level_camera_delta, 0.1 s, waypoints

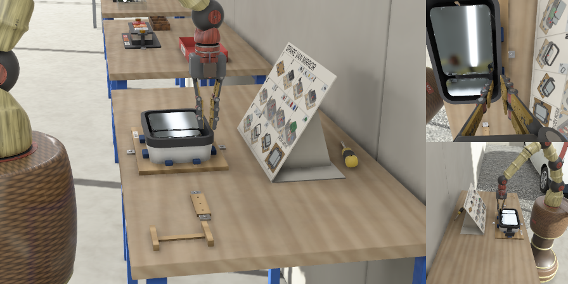R -13 552 1735, -1 100 -1, 99 1 17, 18. Base. Camera 658, 0 33 94, 100 -1 0

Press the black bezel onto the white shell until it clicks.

R470490500496504506538 B500500500
